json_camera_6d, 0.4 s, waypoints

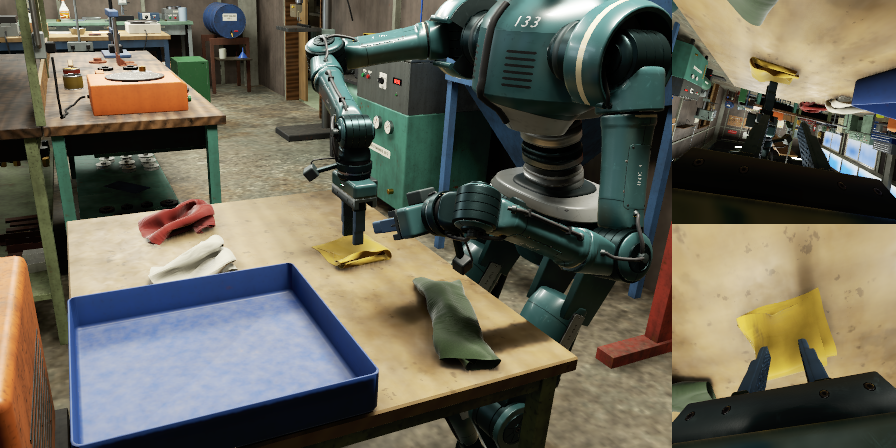R 33 20 1221, -1 93 37, -39 -35 85, 40. L 94 0 1041, -50 10 86, -83 20 -51, 40. Base. Camera 518, 2 -93 -37
{"right": {"position": [0.033, 0.020, 1.221], "rotation": [-0.921, 0.138, -0.365, -0.390, -0.347, 0.853], "gripper": 0.040}, "left": {"position": [0.094, 0.000, 1.041], "rotation": [0.228, 0.974, 0.015, -0.834, 0.203, -0.514], "gripper": 0.040}, "base": [0.000, 0.000, 0.000]}

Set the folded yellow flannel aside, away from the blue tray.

{"right": {"position": [0.034, 0.043, 1.229], "rotation": [-0.920, 0.138, -0.367, -0.392, -0.348, 0.852], "gripper": 0.040}, "left": {"position": [0.094, 0.000, 1.041], "rotation": [0.228, 0.974, 0.016, -0.834, 0.204, -0.513], "gripper": 0.040}, "base": [0.000, 0.000, 0.000]}
